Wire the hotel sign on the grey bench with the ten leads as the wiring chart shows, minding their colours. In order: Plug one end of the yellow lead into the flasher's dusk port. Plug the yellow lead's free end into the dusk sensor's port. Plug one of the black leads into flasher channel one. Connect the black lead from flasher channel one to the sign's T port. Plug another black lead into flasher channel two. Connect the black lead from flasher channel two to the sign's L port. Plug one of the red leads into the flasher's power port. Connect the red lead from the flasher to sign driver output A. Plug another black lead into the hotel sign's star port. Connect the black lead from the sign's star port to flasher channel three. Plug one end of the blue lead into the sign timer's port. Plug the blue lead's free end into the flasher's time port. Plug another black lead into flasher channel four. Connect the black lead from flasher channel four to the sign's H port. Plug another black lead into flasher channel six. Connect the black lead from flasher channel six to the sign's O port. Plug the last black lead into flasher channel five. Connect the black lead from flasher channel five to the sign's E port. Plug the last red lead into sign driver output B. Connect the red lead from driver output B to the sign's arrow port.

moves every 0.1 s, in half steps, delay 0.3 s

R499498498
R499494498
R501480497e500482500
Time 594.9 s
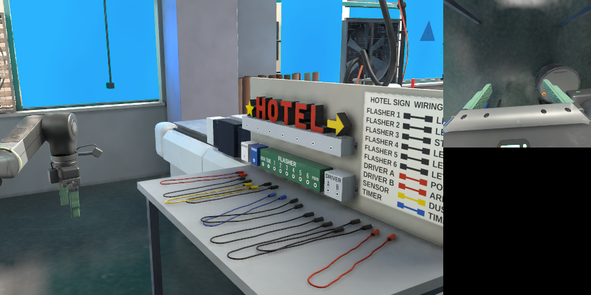C513 R393611525500600500554500416110e378560434

R500464496e500462500
R500450496e500456500
R499446498e499462503
R499452498e499462503
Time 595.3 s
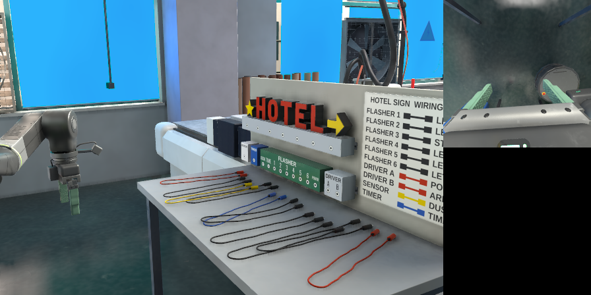C513 R393607525500600500554500416110e378559434

R499458498e499462503
R501460497e500460500
R501470497e500458500
R501486497e500474500
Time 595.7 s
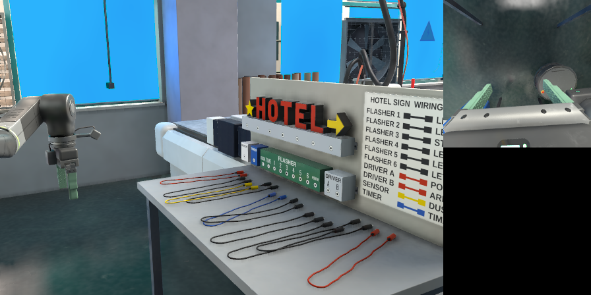C513 R392597525500600500554500416110e378550434

hold
hold
hold
hold
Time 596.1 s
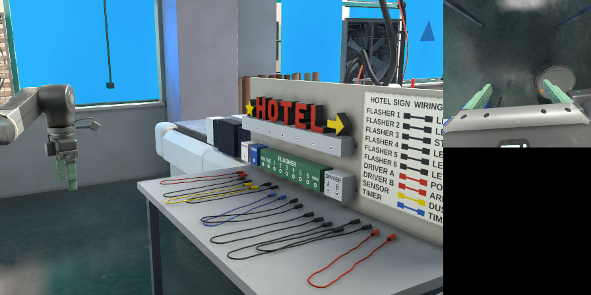C513 R393592525500600500554500416110e378541434

hold
B502502500
B505506499
B509511498
B513515498
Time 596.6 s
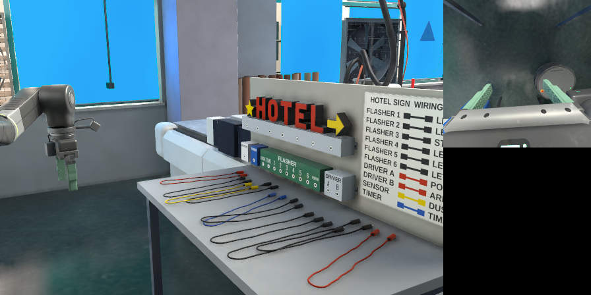C513 R393592525500600500554500416110e378542434

B517519498
R501498497 B521523497
B524527496
B527530496
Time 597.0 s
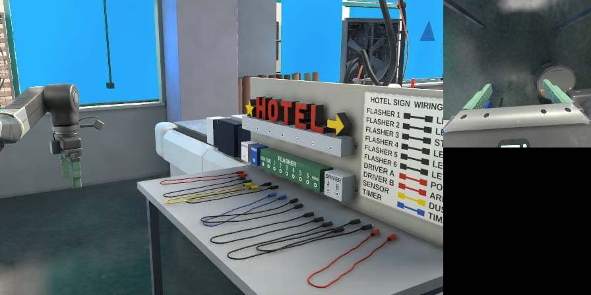C513 R394592532500600500554500416110e379542440

B530533496
B533537495
B536540494
B538543494
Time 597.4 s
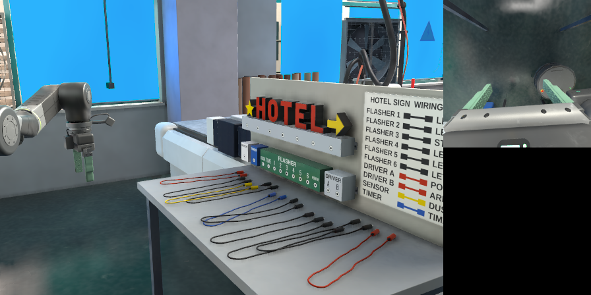C513 R398592548500600500553500415110e382542455

B540545494
B542547494
B544549493
B546551493
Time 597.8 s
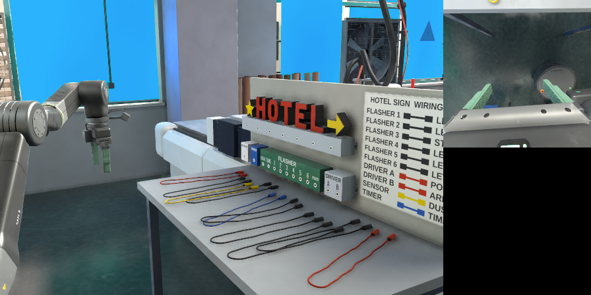C513 R405592572500600500551500414110e387542478

B547552493
B547553493
B547553493
B548554493
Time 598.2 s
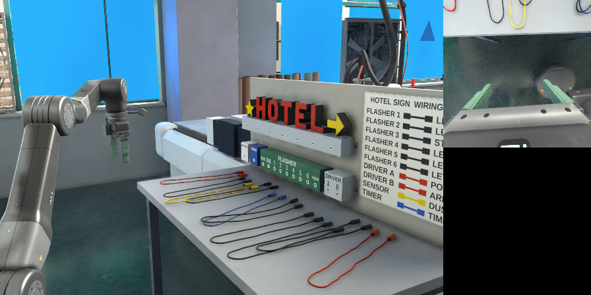C513 R413592601500600500550500413110e393542506

B548554493
B548553492
B547552492
B546551493
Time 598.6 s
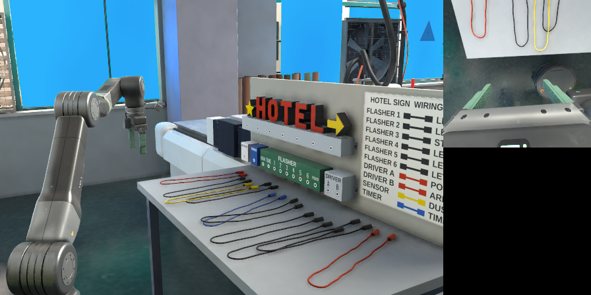C513 R422592631500600500548500412110e400542537

B545550494
B543548494
B541546494
B539544494
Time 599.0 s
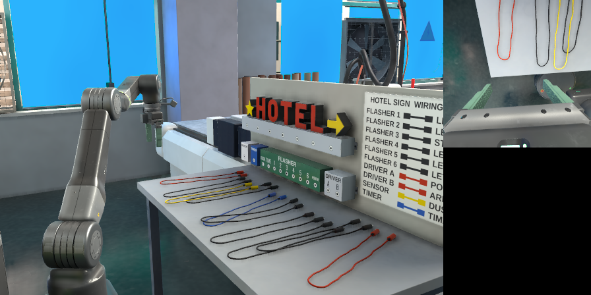C513 R433592661500600500546500411110e408541568

B537541494
B534538494
B531535495
B528532496
